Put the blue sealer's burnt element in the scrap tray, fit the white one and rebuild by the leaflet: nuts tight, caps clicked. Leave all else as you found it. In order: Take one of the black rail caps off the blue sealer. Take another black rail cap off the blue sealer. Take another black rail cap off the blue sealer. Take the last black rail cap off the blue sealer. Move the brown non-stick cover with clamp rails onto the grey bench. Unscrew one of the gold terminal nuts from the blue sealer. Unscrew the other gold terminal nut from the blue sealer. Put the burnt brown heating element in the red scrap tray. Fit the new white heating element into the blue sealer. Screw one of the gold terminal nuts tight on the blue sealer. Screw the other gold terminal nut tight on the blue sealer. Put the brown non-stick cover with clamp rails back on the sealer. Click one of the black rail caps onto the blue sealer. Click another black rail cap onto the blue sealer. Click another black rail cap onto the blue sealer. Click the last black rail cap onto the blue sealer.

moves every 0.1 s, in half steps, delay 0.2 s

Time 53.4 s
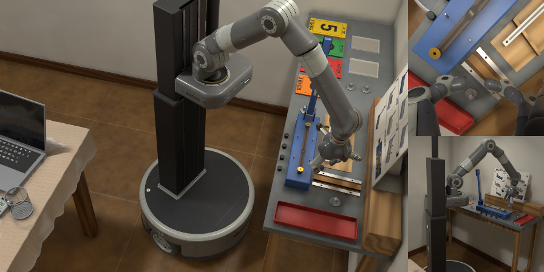C547 R621847538500599511592495538028t500473658i530624657m500525660r470624657e563713578

R479500503498590503500
R480500501498590503500
R480500501498590503500
R480498501498590503500
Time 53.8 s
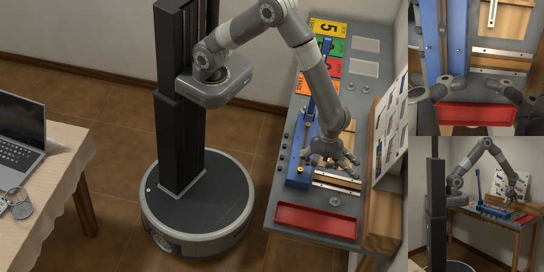C547 R616847538506600507595497470028t500473658i530624657m500525660r470624657e563709584

R482498502498590503500
R482502502499590504500
R480502501499590504500
R480500501501590503500
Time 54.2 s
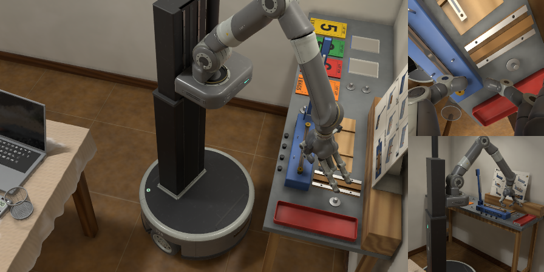C547 R612847538506600501553498415028t500473658i530624657m500525660r470624657e565707592

R480500501501590503500
R477502502502590504500
R478502500502588504500e529512533
R477500499502588504500
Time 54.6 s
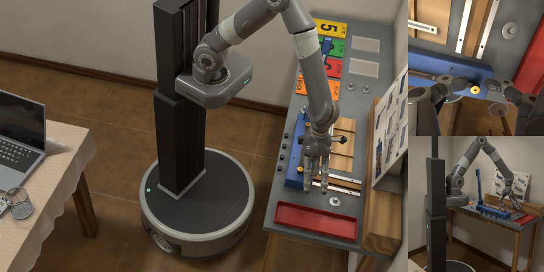C547 R607847538504600498486499401028t500473658i530624657m500525660r470624657e569707599

R476500501503584502500
R476502501502578501500
R478506500502558501500
R484508502502538501500
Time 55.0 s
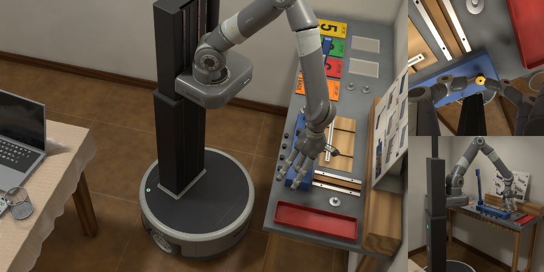C547 R602847539501600499426500432028t500473658i530624657m500525660r470624657e574709605

R491506499500518500500
R498502499500504500500
hold
R500500500
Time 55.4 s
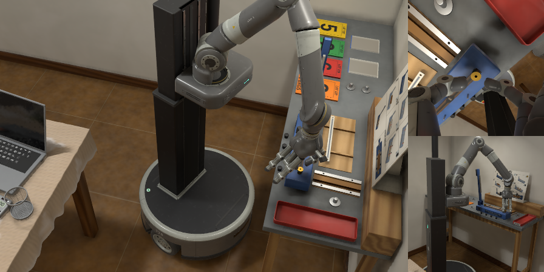C547 R598848539500600500409500459028t500473658i530624657m500525660r470624657e576711607

R500502500
R497512501
R497522501
R500528500
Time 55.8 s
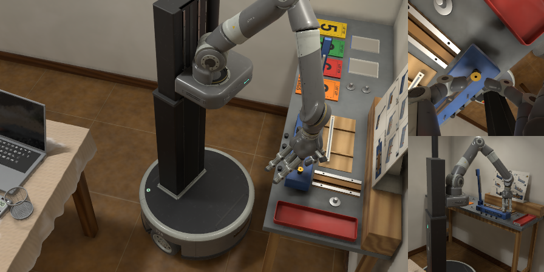C547 R598848539500600500409500459028t500473658i530624657m500525660r470624657e577711607

R500526500t500504500m500495500
R500514500500498500500t500505500
Rm500495500
R500500500t500503500m500495500
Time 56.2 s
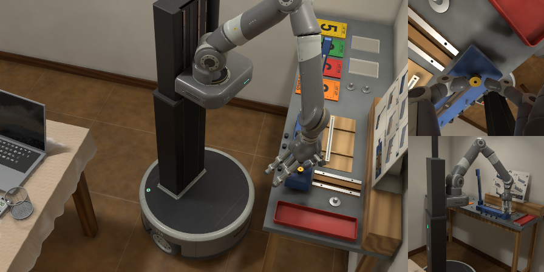C547 R598854539500600500409500459026t500474658i530624657m500524660r470624657e579714605

R500500500500504500500t500498500m500495500
Rt500500499m500497498
R500500500500500500500t500503498i500495504m500493496r500497503
Rt500507496i500493506m500489493r500493506
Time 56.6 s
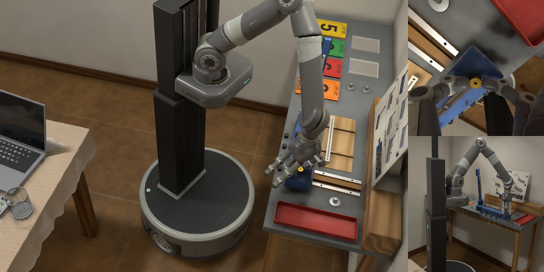C547 R598854539500600500409500459018t500477658i530624657m500519661r470624657e579714605

R500500500500498500500t500508496i500493506m500488493r500491507
Rt500508497i500492506m500487494r500490508
Ri500492506r500493505
R500498500500492500500i500492506r500497502
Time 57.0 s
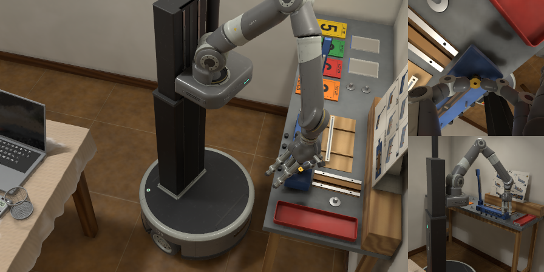C547 R598854539500600500409500459016t500478657i530619662m500517659r470617664e579714604

R500500500500452500500i500492505r500498501
R500500500500408500500i500492505r500497502
R500498500500388500500i500493504r500496502
R501500498500384500500i500493504r500496502
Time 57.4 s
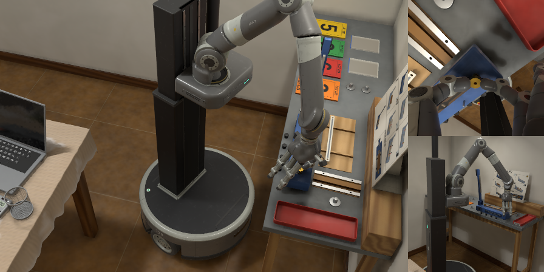C547 R598854539500600500417500445015t500478657i530609669m500517660r470609670e578713603

R502500501500386500500
R502500501500386500500i500496502r500495502
R502500501500386500500i500497501r500495503
R500500500500386500500r500494503
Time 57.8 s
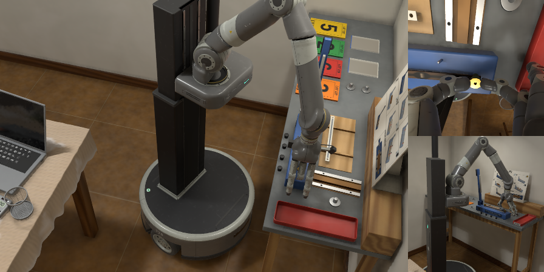C547 R598854539500600500489500401015t500478657i530601674m500517660r470604672e570709595

R500500500502386501500i500497501r500495502
R502500501502388501500
R501500503501388498500i500497501r500497501
R499500502501386498500
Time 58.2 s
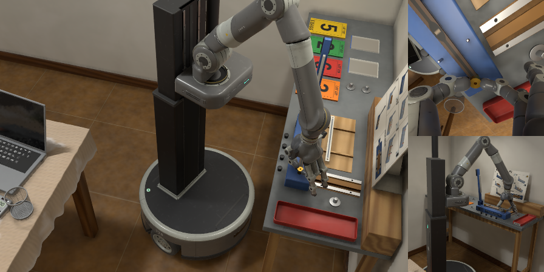C547 R598854539499600500570500429015t500478657i530597675m500517660r470597675e563708588

R499500502500386500500
R499500502500394500500t500505497m500490495
R499500502500436500500t500502499i500501500m500496498
R500500500500490500500t500499500m500501500r500501500e503500502
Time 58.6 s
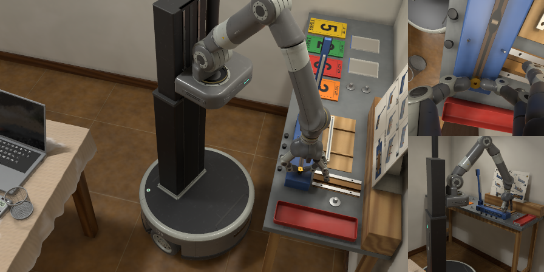C547 R599854539500600500600500508015t500478657i530594676m500517660r470595676e556707582

R500500500500550500500t500498500m500502500e518500516
R500500500500594500500t500497500m500502500
R499500497500612500500
R499500497500616500500r500499500
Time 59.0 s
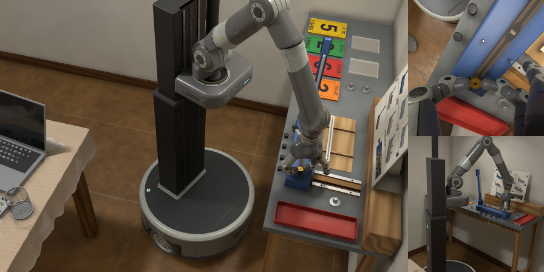C547 R599854539500600500598500520018t500477657i530595676m500519660r470596676e556707582

R500500500500614500500t500499500
R500500500500614500500t500501500i500508496m500501500r500508496
R498500499500614500500i500517491r500517491
R498500499499614502500t500501501i500517490m500501500r500517490
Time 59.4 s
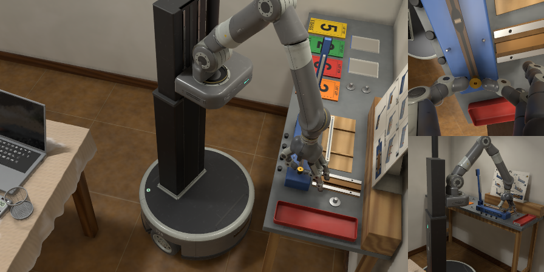C547 R599854539500600500578500438021t500475657i530595676m500520660r470595676e562707587

R499500502499614502500i500514491m500501500r500515490
R501500503500612500500i500509493
R500500500498612499500i500508494r500508494e535514537
R498500499498614499500i500506495r500506495
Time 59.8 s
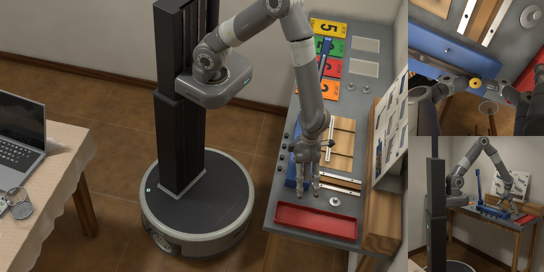C547 R598854539499600500501500400022t500476658i530613666m500521660r470613666e569709594

R499500502500614500500i500505496r500505496
R499500502500604500500t500504500i500503497m500495500r500504496
R500500500499562502500t500505500i500503497
Rt500500499m500495500
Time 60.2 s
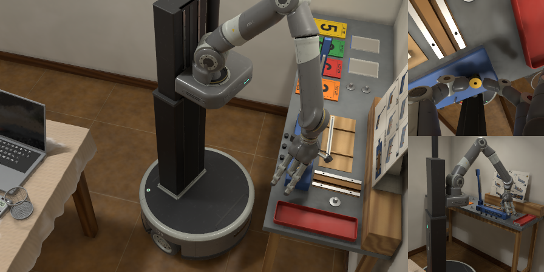C547 R598854539500600500423500436022t500476658i530622660m500522660r470622659e577712602

R498500499500500500500t500501499m500497498
Rt500504497i500500499m500492495r500497503
Rt500508496i500496503m500488493r500494505
Rt500509496i500493505r500492506
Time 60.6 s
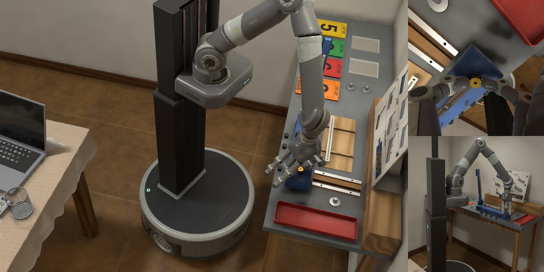C547 R598854539500600500409500459018t500477658i530621660m500519661r470624657e579714605

R501500498500492500500i500494504m500487494r500492506
R501500498500452500500i500497502r500492506
R498500499500408500500i500499500r500492505
R500500500500388500500r500492505
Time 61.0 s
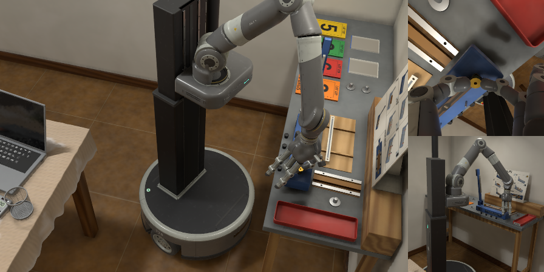C547 R598854539500600500410500457015t500479657i530609669m500518659r470616663e579714604

R501500498500384500500r500492505
R501500498500386500500i500504497r500493504
R500500500502386501500r500493504
R502500501502386501500r500493504
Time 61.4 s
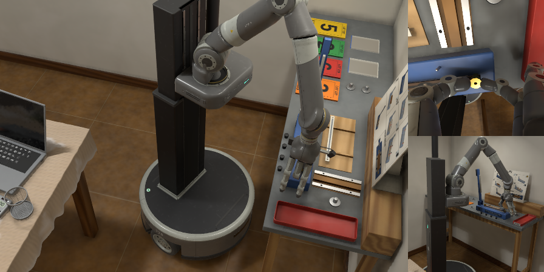C547 R598854539500600500467499405015t500479657i530603673m500517660r470607670e572710597

R502500501503386499500
R502500501501386498500r500494503
R502500501500386500500
R501500503500386500500
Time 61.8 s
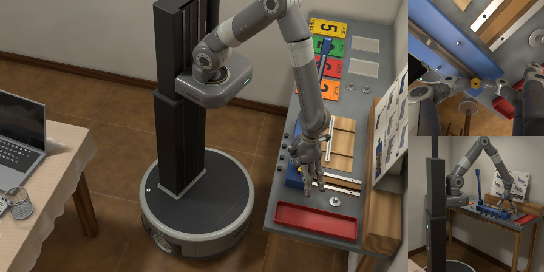C547 R598854539499600500552500415015t500479657i530602674m500517660r470599674e565708590

R499500502502388501500
R499500502502388501500
R499500502500394500500t500506497i500505497m500490495
R499500502500436500500t500502499i500502499m500496499
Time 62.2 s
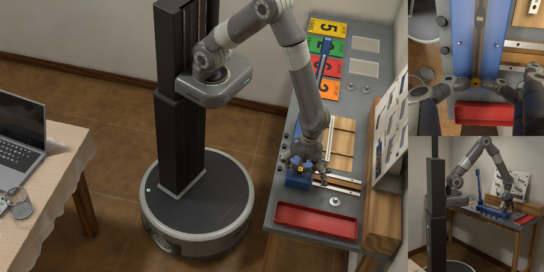C547 R599854539500600500599500486015t500479657i530602674m500517660r470595676e558707583

R499500502500490500500t500499500i500501500m500501500e503500502
R500500500500548500500t500498500i500499500m500502500e516500515
R500500500500594500500t500497500m500502500
R498500499500614500500i500497502
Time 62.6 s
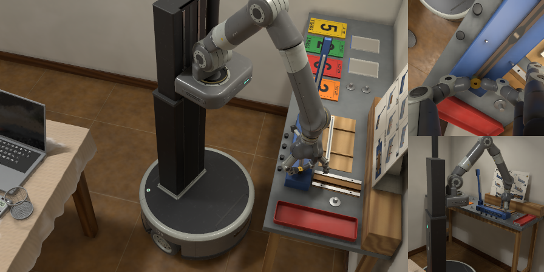C547 R598854539499600500594501534017t500478657i530603674m500518660r470595676e555707581

R501500498500616500500i500501500m500502500r500506497
R500500500498614499500t500501500i500502499m500501499
R498500499498614499500t500501500i500508495r500509496
R498500499500614500500i500509494r500516491
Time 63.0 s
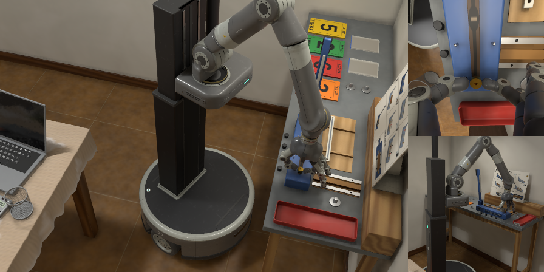C547 R598854539500600501590501456022t500476657i530601674m500521660r470596676e561707586

R500500500500614500500i500515489r500518488
R500500500499612502500t500500501i500509493m500500501r500515489
R499500502500612500500i500507495r500509493e538514537
R500500500500614500500i500513489r500506496
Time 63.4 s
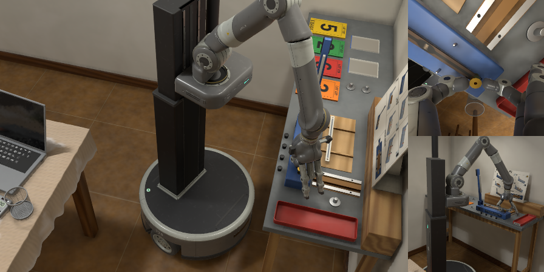C547 R598854539500600500523500403022t500476657i530609669m500521659r470612667e567708592

R500500500500614500500i500512490
R500500500499614502500
R499500502499604502500t500504500i500506494m500495500r500502498
R500500500498562499500t500501500
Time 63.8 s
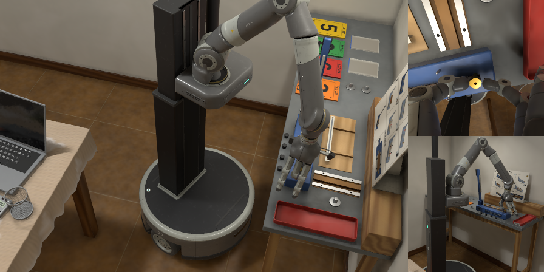C547 R598854539500600501439500420022t500476658i530618663m500522660r470623659e575711600

Rm500495500
R498502499500500500500t500502498i500504496m500496497r500499501
Rt500506497i500501499m500492495r500493506
Rt500509495i500497502m500488493
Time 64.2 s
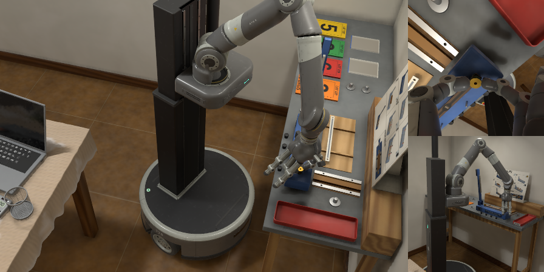C547 R598854539500600500409500459018t500477658i530619662m500519661r470625657e579714605

Ri500495504r500492506
R500498500500492500500t500508496i500495504m500488494r500492506
R500498500500450500500t500508497i500497502r500492506
R500498500500408500500t500506498i500497502m500492496r500492505
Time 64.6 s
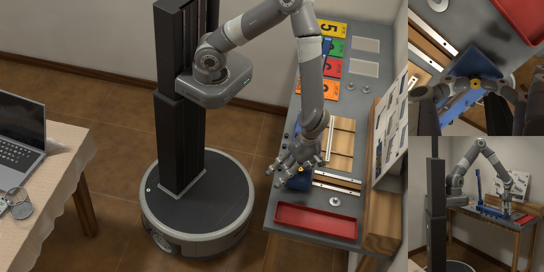C547 R598854539500600500409500459015t500478657i530613667m500517659r470618663e580714605

R500498500500388500500t500505498m500493497r500492505
R500500500500386500500i500497502m500492496r500492505
R500500500502386501500t500506497m500490495r500492505
R500500500502386501500t500507497m500488495r500492504
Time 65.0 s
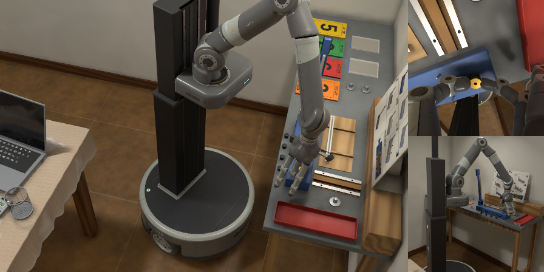C547 R598854539500600500447500415016t500479657i530609670m500518660r470607670e574711599

R500498500501386498500t500508497m500487494r500495502
R500498500501386498500r500497501
R500500500500386500500r500497501
R502500501500388500500r500497501
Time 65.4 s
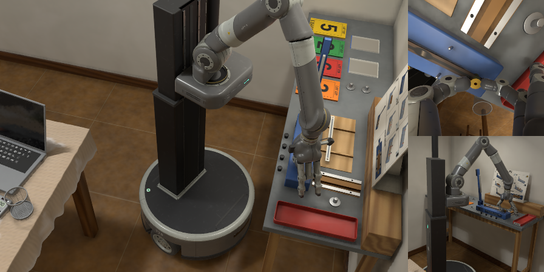C547 R598854539500600500532500405015t500479657i530606671m500518660r470598675e566708592

R502500501502388501500
R500500500502386501500
R499500502500386500500
R499500502500394500500t500506497m500490495
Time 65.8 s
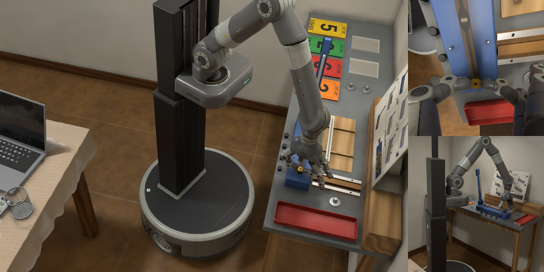C547 R599854539500600500594500465015t500479658i530606671m500518660r470595676e560707585

R500500500500436500500t500502499m500496499
R500500500500490500500t500499500m500501500
R500500500500548500500t500498500m500502500
R500500500500594500500t500497500m500502500
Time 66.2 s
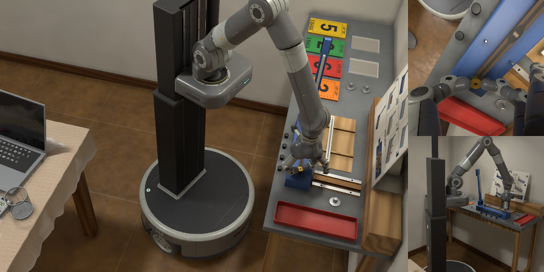C547 R599854539500600500594500535016t500479658i530606671m500518660r470595676e555707580

R500500500500614500500e533502531
R500500500500616500500
R500500500500614500500
R498500499500614500500i500504497m500501500r500507497
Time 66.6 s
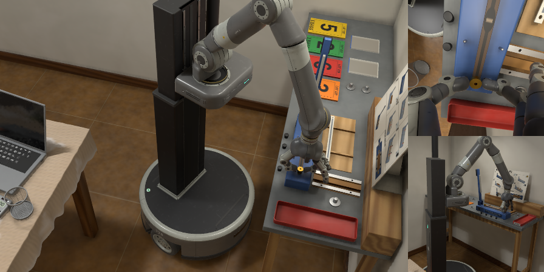C547 R598854539500600500597500477021t500476658i530606671m500521660r470595676e559707584

R498500499500614500500i500510493r500516491
R500500500500614500500i500510492r500517491
R500500500500614500500t500501500i500510492r500515491
R500500500499612502500i500505496r500512491
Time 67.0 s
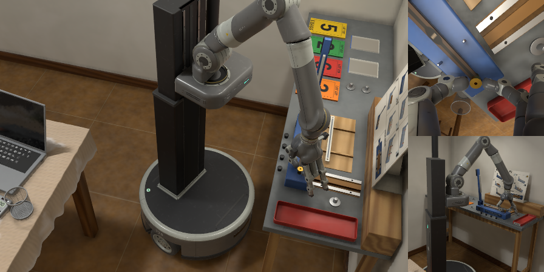C547 R598854539500600500544501410022t500475658i530610669m500521660r470602673e565708590

R499500502499612502500i500510491r500510492
R499500502498614499500i500509493e538516541
R497500501498614499500i500505496r500505496
R500500500499604502500t500504501i500505496m500495500r500503497
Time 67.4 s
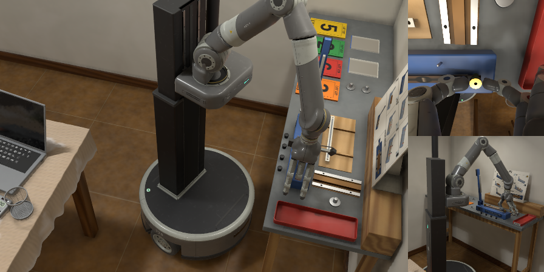C547 R598854539499600501459500409022t500476658i530618663m500521660r470619661e572710598

R500500500499562502500t500505501r500502498
Rt500499500m500495500
Rt500501499m500497498
Rt500504496i500498502m500492495r500496504
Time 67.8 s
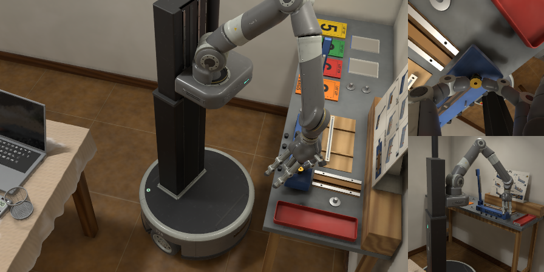C547 R598854539499600500409499459018t500478659i530624658m500519661r470624657e580714605

Rt500509495i500494505m500489493r500493506
R500500500i500491507m500488494r500493506
R500500500500492500500t500509496i500491507m500488494r500492506
R500500500500452500500i500494504r500492506
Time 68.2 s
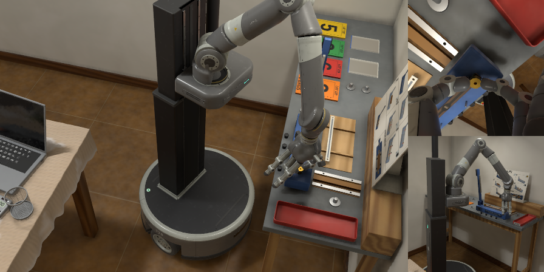C547 R598854539499600500409499459016t500478657i530620661m500517659r470621660e580714605

R501498498501408498500i500498502r500492506
R501498498501388498500r500492505
R501500498500386500500i500501499r500492505
R500498500500386500500i500499501r500492505
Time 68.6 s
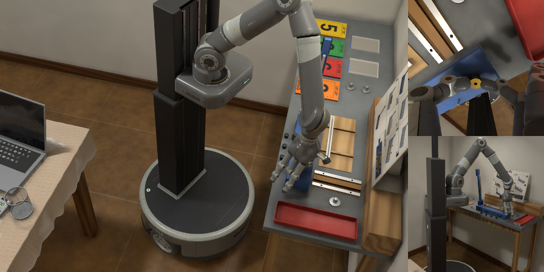C547 R598854539500600500430500429015t500479657i530607671m500517659r470612667e576712601

R500498500502386501500i500496502r500492505
R500500500502386501500
R502500501500386500500
R502500501501386498500i500496502r500499500
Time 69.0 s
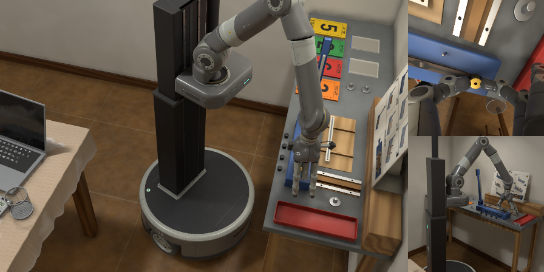C547 R598854539500600500511500401015t500479657i530607671m500517659r470602673e568709594

R500500500503386499500i500495502
R501500503502386501500
R501500503500386500500i500495502r500498501
R499500502500386500500i500495502r500497501
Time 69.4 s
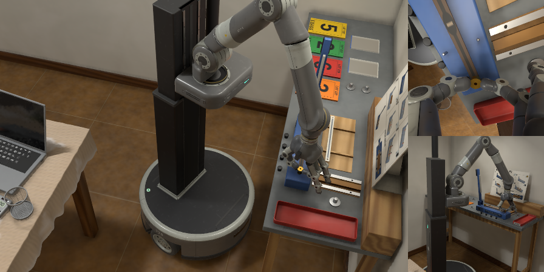C547 R598854539500600500584500445015t500479657i530601673m500517659r470599675e561707586

R499500502500396500500t500506498i500497501m500490496r500498501
R499500502500438500500t500502499i500501500m500496499r500501500
R500500500500490500500t500499500i500503499m500501500r500502499
R500500500500548500500t500498500i500503499m500502500
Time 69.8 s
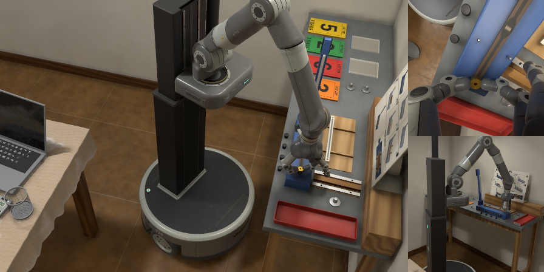C547 R599854539500600500596500528015t500479657i530595676m500517659r470596676e555707581

R500500500500594500500t500497500m500502500
R500500500500612500500
R500500500500616500500m500501499r500501500e533504533
R498500499500616500500
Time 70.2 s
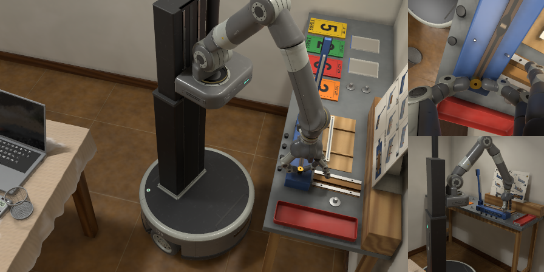C547 R599854539500600500600500500020t500477658i530599675m500520660r470598675e557707582

R500500500500614500500t500501500
R498500499500612500500i500513493m500501500r500512493
R498500499499612502500i500514492r500513492
R500500500499614502500i500513492r500513492
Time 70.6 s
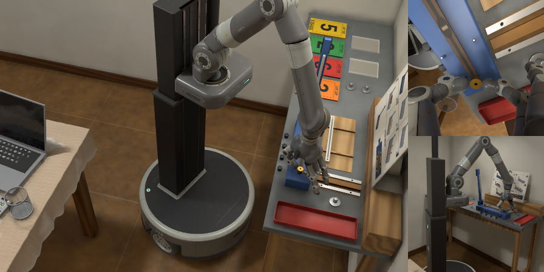C547 R598854539500600500562500422022t500476657i530599675m500521659r470599675e564708589

R500500500500614500500i500510493r500512491
R500500500498614499500i500509493r500510492
R499500502498614499500r500505496
R499500502500614500500i500505496r500505496
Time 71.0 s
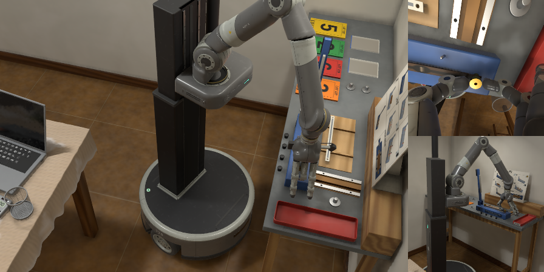C547 R598854539500600500480500402021t500476658i530616665m500521659r470616664e571710596

R500500500500604500500t500504501i500506495m500497501r500507494
R501500498499562502500t500505500m500496500
Rt500499500m500496500
R498500499500500500500t500501499i500501499m500498499
